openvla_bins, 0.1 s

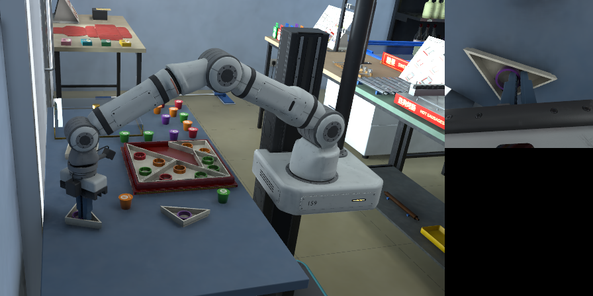R -348 171 1213, -8 91 41, 88 26 -40, 5. Base. Camera 1478, 9 -91 -40

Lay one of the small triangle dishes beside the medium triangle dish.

130 122 128 128 128 128 1 128 128 128
